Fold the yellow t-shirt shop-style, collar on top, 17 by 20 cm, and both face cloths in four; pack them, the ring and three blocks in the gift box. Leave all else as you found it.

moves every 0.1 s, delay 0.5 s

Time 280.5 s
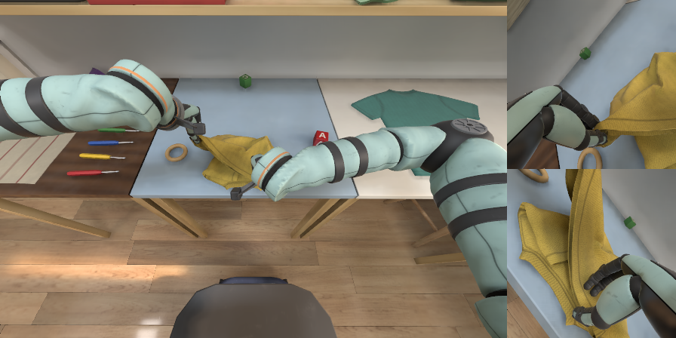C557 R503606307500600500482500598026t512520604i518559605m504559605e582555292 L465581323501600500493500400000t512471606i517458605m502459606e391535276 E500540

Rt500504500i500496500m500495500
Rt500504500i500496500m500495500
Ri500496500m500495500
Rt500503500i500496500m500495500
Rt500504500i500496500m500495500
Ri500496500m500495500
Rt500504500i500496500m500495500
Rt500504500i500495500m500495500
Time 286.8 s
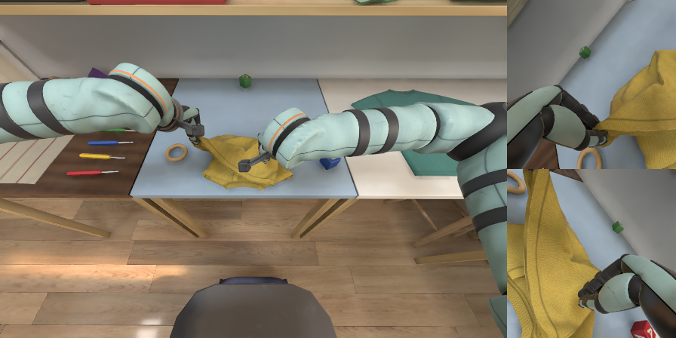C557 R508593314500600500482500598000t512536605i519543606m503542605e587546291 L464582323501600500493500400000t512471606i517458605m502459606e391536275 E500540

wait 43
R499498497502500501500t500500499i500501500m500502500
R498498495504500501500t500488501i501511502m500508501
R497499493506500500500t501480501i502522502m500522502
R495499492508500500500t501476500i500524500m501524501
R494499491510500500500t500479499i499517499
R494499491510500500500i498511498m500512499
R495500491510499500500t500494499i498505498m500506499
R495500491510499500500i499502499
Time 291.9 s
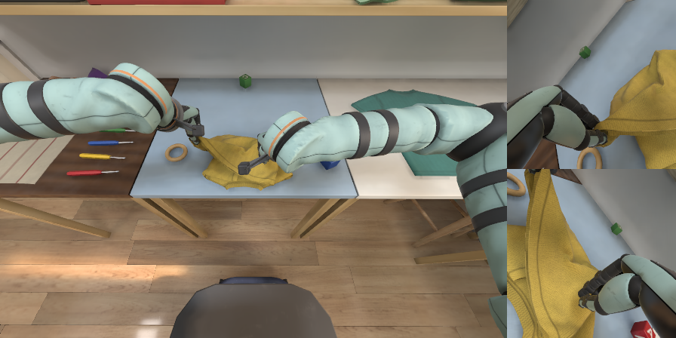C557 R507593314499600503482497598000t512535604i519545606m503544605e587546291 L464582323501600500493500400000t512471606i517458605m502459606e391536275 E500540

R496500492510500500500
R496501492511500500500
R497501493511500500500
R497501493510500500500
R498502494510500500500
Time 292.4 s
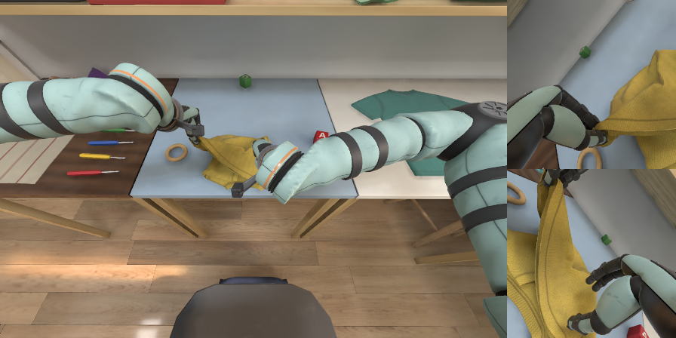C557 R504593310499598522481478596049t512508604i518570605m503570605e581549293 L464582323501600500493500400000t512471606i517458605m502459606e391536275 E500540

R498502495510500500500e491510501
R498504495509500500500e492514500
R499506495508500500500e495520498
R499508496508500500500e497523496
R500510496508500500500e498522495
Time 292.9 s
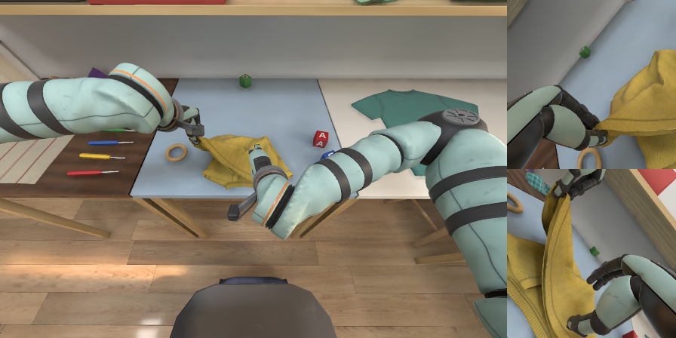C557 R502594307499591541481460590050t513509604i518571605m504571605e575554294 L464582323501600500493500400000t512471606i517458605m502459606e391536275 E500540

R500511496508500500500e498520495
R499510497507500500500e498517495
R499510499504500500500e499510497
R500509501e500504498
R500506503e501500500
